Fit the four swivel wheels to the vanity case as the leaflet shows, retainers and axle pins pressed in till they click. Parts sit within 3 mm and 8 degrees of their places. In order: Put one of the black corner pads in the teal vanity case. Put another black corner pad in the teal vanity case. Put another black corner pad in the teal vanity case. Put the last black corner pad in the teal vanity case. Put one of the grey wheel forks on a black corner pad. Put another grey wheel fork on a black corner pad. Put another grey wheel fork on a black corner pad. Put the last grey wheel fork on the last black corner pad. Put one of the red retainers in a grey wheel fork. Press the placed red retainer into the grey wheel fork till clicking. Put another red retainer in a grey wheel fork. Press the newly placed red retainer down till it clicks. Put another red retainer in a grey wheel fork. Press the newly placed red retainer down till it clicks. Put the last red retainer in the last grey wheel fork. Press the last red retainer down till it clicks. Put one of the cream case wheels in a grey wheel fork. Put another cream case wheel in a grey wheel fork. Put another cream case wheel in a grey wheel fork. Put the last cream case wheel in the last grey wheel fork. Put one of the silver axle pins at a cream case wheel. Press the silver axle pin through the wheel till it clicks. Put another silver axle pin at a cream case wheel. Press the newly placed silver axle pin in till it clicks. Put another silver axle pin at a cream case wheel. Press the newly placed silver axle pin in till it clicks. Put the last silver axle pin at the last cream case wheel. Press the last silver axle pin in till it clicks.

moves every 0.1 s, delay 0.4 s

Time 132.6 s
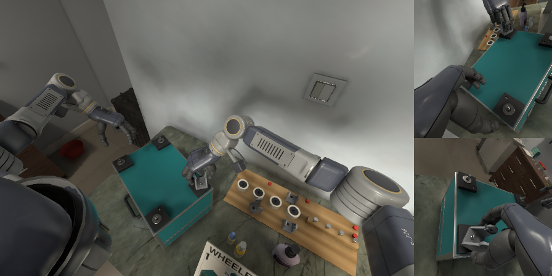C547 R496640327499600499402499479052t514513625i523580626m505580626r490542557l478541552e580586286 L420628358504597474401500483072t515497625i524410625m507410625r490460566l478461559e394574294

Rr500500502
Rl500500501
R500495498
R500486498
R502475499500501500500
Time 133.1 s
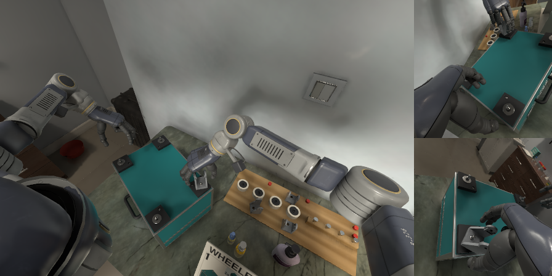C547 R496640327499600499402499479071t515504625i523590626m506590626r490541565l479539559e580586286 L420628358504597474401500483072t515497625i524410625m507410625r490460566l478461559e394574294

R506466501500504500500e506482504
R512467506500510500500e513480501
R520481512500519500500
R526494516500526500500
R529501516500529500500
R528504513500530500500
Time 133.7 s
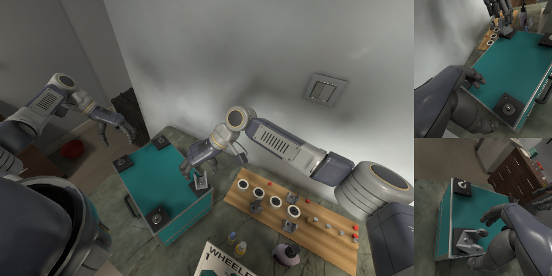C547 R497630328499600499402499482071t515504625i523590626m506590626r490541566l479539560e582582287 L420628358504597474401500483072t515497625i524410625m507410625r490460566l478461559e394574294

R526507509500530500500e524496486
R527512504501530499500
R530520498501530499500
R531527492500530500500
R529531488500530500500
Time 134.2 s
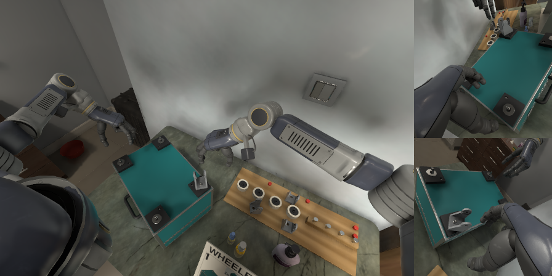C547 R510626336499600499404500528071t515504625i523590626m506590626r490541566l479539560e595579281 L420628358504597474401500483072t515497625i524410625m507410625r490460566l478461559e394574294

R527531485500530500500
R528531484500530500500
R533532484500529500500e509527473
R539534484501528499500e509530467
R543535483501527499500e507531463
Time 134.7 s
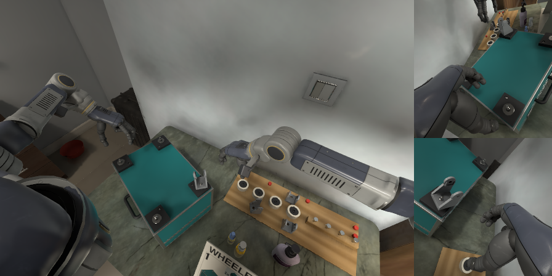C547 R525638335500600500434500575071t515504625i523590626m506590626r490541566l479539560e607581271 L420628358504597474401500483072t515497625i524410625m507410625r490460566l478461559e394574294

R544533484500524500500e505528463
R540528487500520500500e503521468
R530521490500515499500e501515477
R519513494500510499500e499509487
R509506497500505499500
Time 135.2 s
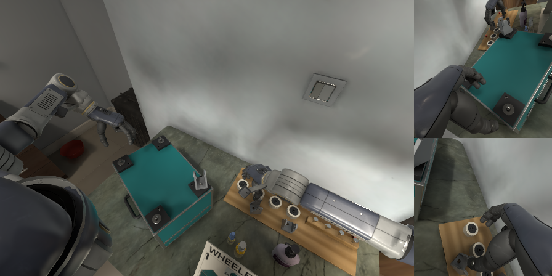C547 R544657327500600500482500598071t515504625i523590626m506590626r490541566l479539560e613596254 L420628358504597474401500483072t515497625i524410625m507410625r490460566l478461559e394574294

hold
hold
hold
R498508499t500504500i500496500m500495500
R494518499
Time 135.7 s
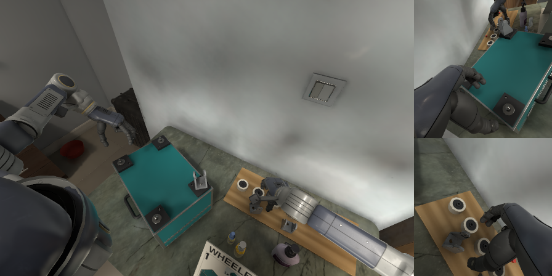C547 R558666323500600500506500600071t515504625i523590626m506590626r490541566l479539560e614604242 L420628358504597474401500483072t515497625i524410625m507410625r490460566l478461559e394574295

R492526499500500501500t500504500i500496500m500495500
R493528499t500504500i500496500m500495500
R495526499t500504500i500496500m500495500e491510502
R498520499t500504500i500496500m500495500
R500511499t500504500i500495500m500494500
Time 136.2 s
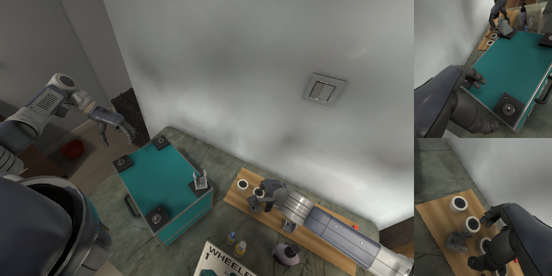C547 R557669323501600500507500600067t515505625i523588626m506588626r490541566l479539560e612606243 L420628358504597474401500483072t515497625i524410625m507410625r490460566l478461559e394574295

Rt500504500i500495500m500494500
Rt500504500i500495500m500494500
Rt500504500i500495500m500494500
Rt500504500i500495500m500494500
Rt500504500i500494500m500494500
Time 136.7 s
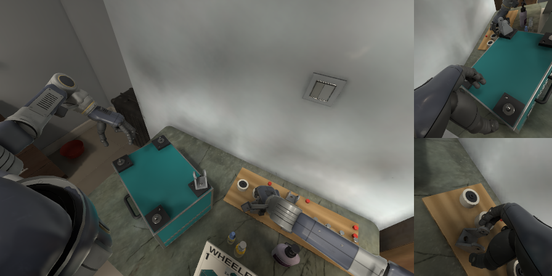C547 R554682323500600500507500600053t515512625i523581626m506579626r490541566l479539560e608611243 L420628358504597474401500483072t515497625i524410625m507410625r490460566l478461559e394574294

Rt500505500i500494500m500494500
Rt499500500i500494500m500499499
Rt500502500i500499500m500498499
Rt500512498i500496499m500494498r500500499l500500499
Rt502523495i499492497m500489496r500500497l501500497
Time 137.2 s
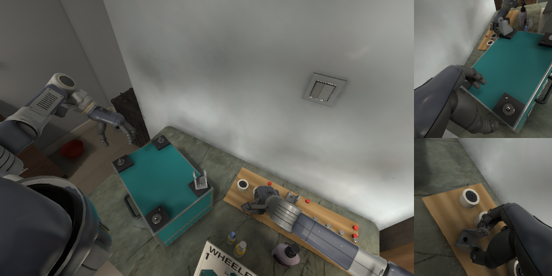C547 R554682323500600500507500600040t515516625i523572626m506570626r490541566l479539560e608611242 L420628358504597474401500483072t515497625i524410625m507410625r490460566l478461559e394574294

Rt502529493i499488497m499486495
Ri498488497r500500497l501501497
Ri498487497m499485495r500500497l501500497
Rl500500498
Rr500500497l500500498
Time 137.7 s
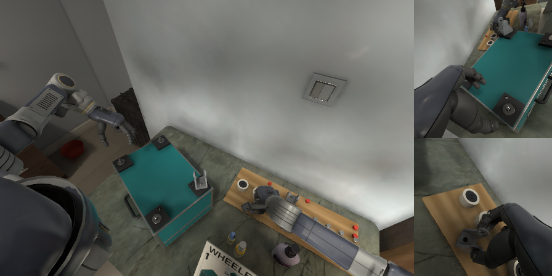C547 R554682323500600500507500600036t515518624i524569625m507569626r490541565l479539559e608611242 L420628358504597474401500483072t515497625i524410625m507410625r490460566l478461559e394574294

R500498499
R500490499t502528493m500486495r500500497l500501498
R499481498500499500500
R492470497500495500500
R483462495500491500500r499501498l500501499e510481513
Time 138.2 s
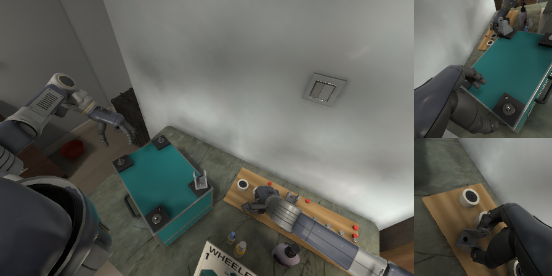C547 R554682323500600500507500600035t515518625i523569625m506568626r490540561l479539554e608611242 L420628358504597474401500483072t515497625i524410625m507410625r490460566l478461559e394574294

R472459492500485500500
R463460490500480500500
R459461489500478500500r500502499l500501499
R459461489500478500500e500474529
R460461489500479501500e497472531
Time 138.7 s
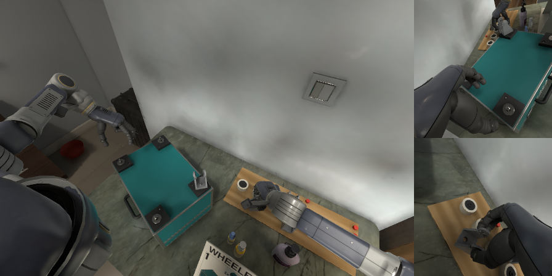C547 R552672323500600500502500600035t515518625i523569625m506568626r491540558l479540552e611606245 L420628358504597474401500483072t515497625i524410625m507410625r490460566l478461559e394574294

R459461489500479501500
R457464488500478500500
R455467488500477500500
R453471488500477501500
R451475487500477501500e472480532
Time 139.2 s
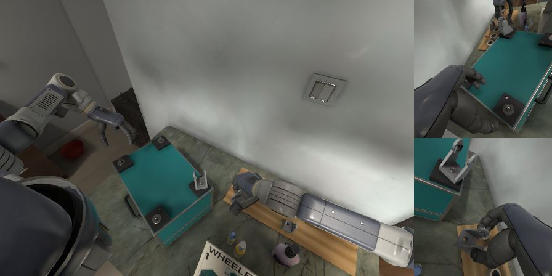C547 R529649317500600500461500592035t515518625i523568625m506568626r490543556l478542551e612593259 L420628358504597474401500483072t515497625i524410625m507410625r490460566l478461559e394574294

R449480486500477501500e468482531
R448484486500478500500
R446488486500478500500
R446491486500479501500
R449494487500480501500e457495518
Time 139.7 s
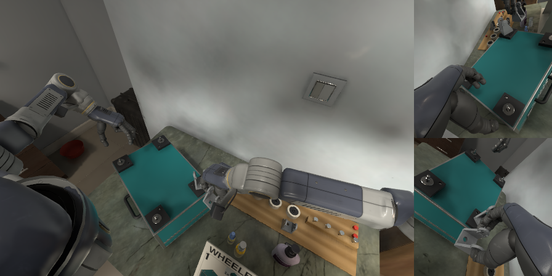C547 R504632311500600500426500568035t515518625i523568625m506568626r490543556l478542551e601581277 L420628358504597474401500483072t515497625i524410625m507410625r490460566l478461559e394574294

R455495488500482501500
R466495490500486501500
R477497492500491501500
R489499495501495501500
hold
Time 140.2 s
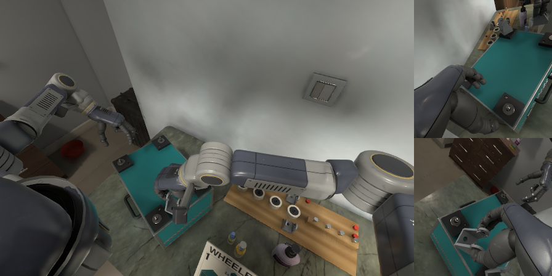C547 R475626304500600500405500533035t515518625i523568625m506568626r490543556l478542551e578576290 L420628358504597474401500483072t515497625i524410625m507410625r490460566l478461559e394574294

R501499499
hold
hold
R500502499
R500504498500500499500
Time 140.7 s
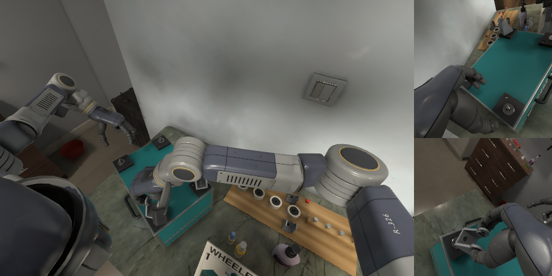C547 R464625301500600500401500517035t515518625i523568625m506568626r490543556l478542551e568576292 L420628358504597474401500483072t515497625i524410625m507410625r490460566l478461559e394574294

R500505498500499499500
R500505498501499499500
R500505498501499499500
R499505498
R499506499500499499500
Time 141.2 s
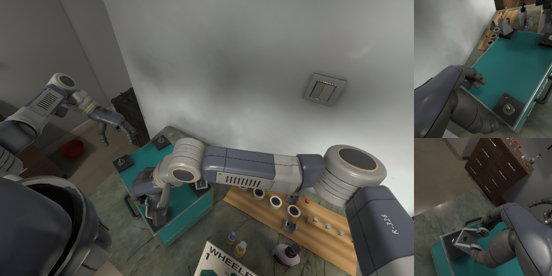C547 R464626301500600500401500517035t515518625i523568625m506568626r490543556l478542551e568577292 L420628358504597474401500483072t515497625i524410625m507410625r490460566l478461559e394574294

R500506499500498499500
R501505498
R501504498501500500500
R501505498
R500505498e499500500
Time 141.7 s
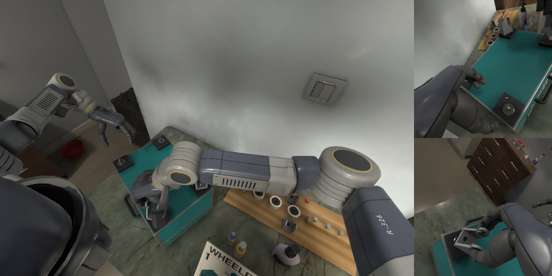C547 R463630301502600501401502515035t515518625i523568625m506568626r490543556l478542551e566578292 L420628358504597474401500483072t515497625i524410625m507410625r490460566l478461559e394574294

R500505499e499500500
R500504499e499501500
R501505498
R501506498
R501504499
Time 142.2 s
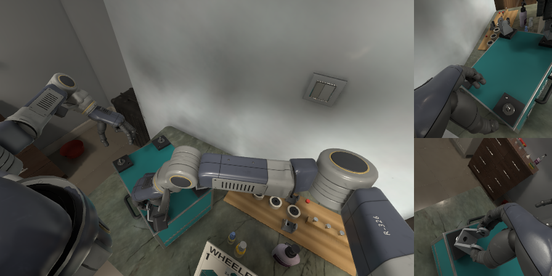C547 R463633301502600502401502514035t515518625i523568625m506568626r490543556l478542551e566579292 L420628358504597474401500483072t515497625i524410625m507410625r490460566l478461559e394574294

hold
hold
R501500498
hold
Rt500516497i499493498m500493498 Lt500499500
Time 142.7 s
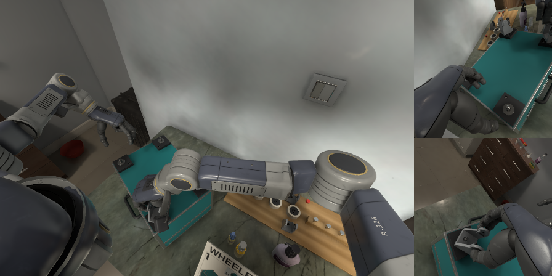C547 R463635301502600501401502514035t515518625i523569625m506568626r490543556l478542551e566580292 L420628358504597474401500483072t515497625i524410625m507410625r490460566l478461559e394574294

Rt500501500i500499500m500499500
Rt500499500i500501500m500501500
Rt500497500i500502500m500502500
Rt500497500i500504500m500504500
Rt500494500i500509500m500510500r500499502l500499501
Rt500494500i500511500m500512500r500498504l501498503
Rt500497500r500499503l501498506
Rm500504499r500499506l500500504
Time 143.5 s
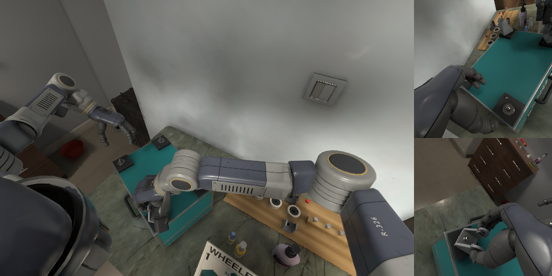C547 R463635300502600502401502514039t515516625i523570626m506570626r490543556l478542551e566580292 L420628358504597474401500483071t515496625i524410625m507410625r490460566l478461559e394574294

Rt500501500l500499502
Rr500499505l500500502
Rr500500502
R501495499r500500502 L505500498
R501486499l500500502 L515501497501501500500
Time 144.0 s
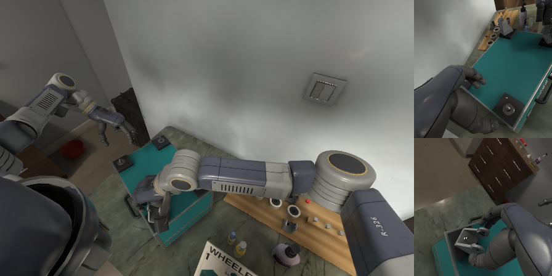C547 R463635300502600501401502514057t515510625i523582626m506583626r490541560l478540556e566580292 L420628358504597474401500483071t515496625i524410625m507410625r490460566l478461559e394574294

R504475499 L528503497501503500500
R509466498500501500500e507482503 L541506496502504500500e504507505
R522470497500504500500l501499501e520483500 L552508496503505500500e505507506
R541488497500507500500e538494492 L558509495503506499500e508509509
R555503497500509500500e551504484 L561509495503506499500e511510513
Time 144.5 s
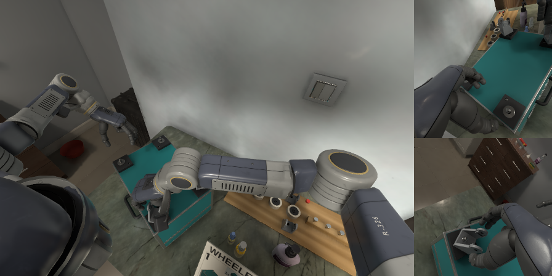C547 R463634301502600502401502514057t515511625i523582626m506583625r490540565l478540558e566579292 L421628358504597474401500483071t515496625i524410625m507410625r490460566l478461559e394575294

R560509496499510500500e555507477 L562509495503505500500e513508516
R559509496499510500500e553507472 L561509495503505500500e517509519
R558509496500509500500e551506467 L560509495503506499500e520509521
R557509496500509500500e549505462 L559510495503506499500e523508522
R558509496500510499500e546504456 L559510494503506499500e525507523
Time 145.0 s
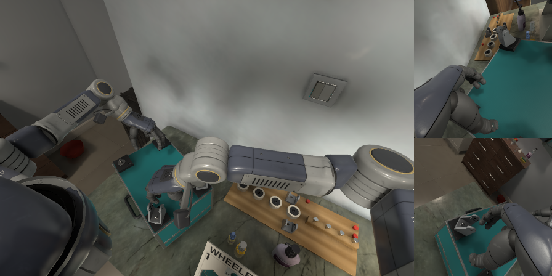C547 R479623300502600502403501524057t515511625i523582626m506583625r490540566l479539560e582575289 L450633357502598478400501493071t515496625i524410625m507410625r490460566l478461559e398579297

R558509497500510499500e542503452 L560510492503506499500e528507523
R559509497500510500500e538502447 L559511489503506499500e531508522
R559509497500510500500e533500444 L558511486503505499500e531507520
R558509497500510500500e527498443 L557513483503505499500e533507518
R558509496500510499500 L556514480503506499500e535508517
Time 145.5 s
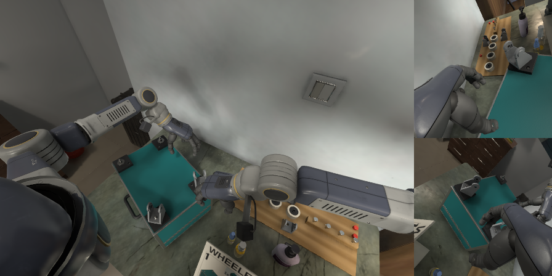C547 R511628299501600501409501541057t515511625i523582626m506583625r490540566l479539560e610578269 L482639355501599483400501504071t515496625i524410625m507410625r490460566l478461559e408583309

R558508497500510499500 L554515477503506499500e536508515
R558509497499510500500 L552516474503506499500e536509512
R558509497499510500500 L550517471503506499500e537508510
R558509497500510500500 L549517470503505499500
R558508498500510500500 L549517469503505499500
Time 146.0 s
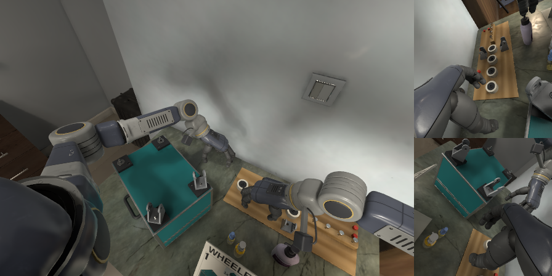C547 R542633298501600501418500558057t515511625i523582626m506583625r490540566l479539560e626578238 L514646348500599487401502516071t515496625i524410625m507410625r490460566l478461559e425586320

R557509497500509499500 L549517468503506499500e544507504
R557509498500509499500 L549517468503506499500e547505502
R557508498500510500500 L548517469503506499500e548507497
R557508497500510500500 L548518469503505499500e550507493
R555508497500510500500 L546517469503505499500e550506489
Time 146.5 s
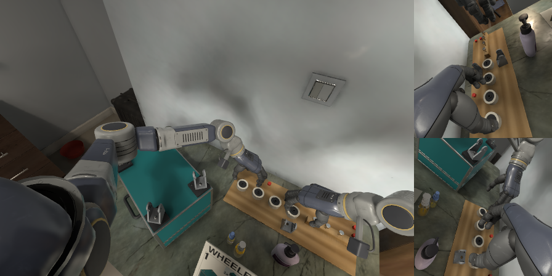C547 R571638297501600500429500571057t515511625i523582626m506583625r490540566l479539560e628578212 L539655335499600492403502525071t515496625i524410625m507410625r490460566l478461559e445591325

R552508498500509499500 L544516471503505499500e549506485
R544506498500508499500 L538513475503505499500e543507483
R532504498500506500500 L527510481502504499500e532505486
R519502499500503500500 L516505488
R506500500500501499500
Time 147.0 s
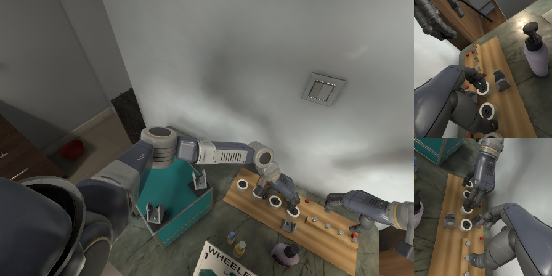C547 R605644296500600500445500584057t515511625i523582626m506583625r490540566l479539560e625581200 L568666317499600497407500537071t515496625i524410625m507410625r490460566l478461559e471594323

R499499500
L498499500
hold
hold
hold
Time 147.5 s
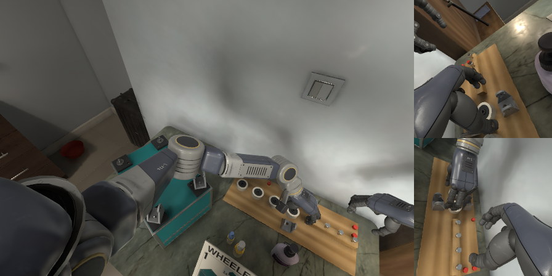C547 R620646296500600500453500588057t515511625i523582626m506583625r490540566l479539560e624583199 L582671309500600500409500542071t515496625i524410625m507410625r490460566l478461559e486596317

hold
R497499500 L497499500
hold
hold
hold
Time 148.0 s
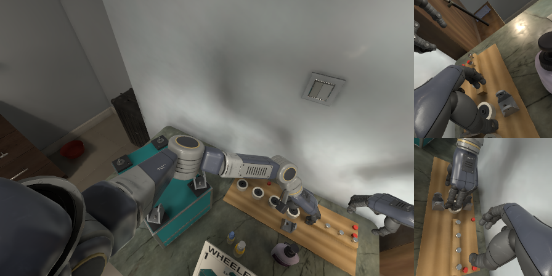C547 R621646296501600500453500588057t515511625i523582626m506583625r490540566l479539560e624582199 L582671309500600500409500542071t515496625i524410625m507410625r490460566l478461559e486596317

L497508496t500497500i500503500m500503500
L495517493t500496500i500505500m500505500
L494524491t500496500m500505500
L495527491t500496500i500505500m500505500
L496525494t500496500i500505500m500505500
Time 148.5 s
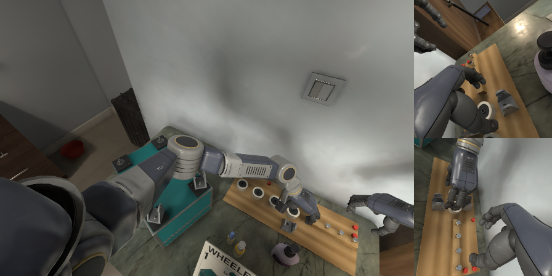C547 R620646296501600500453500588057t515511625i523582626m506583625r490540566l479539560e624582199 L582671309500600500409500542071t515496625i524410625m507410625r490460566l478461559e486596317

L498519497t500496500i500505500m500505500
L498510499t500496500i500505500m500505500
L498503499t500496500i500505500m500505500
Lt500496500i500505500m500505500
L499499500t500496500i500505500m500505500
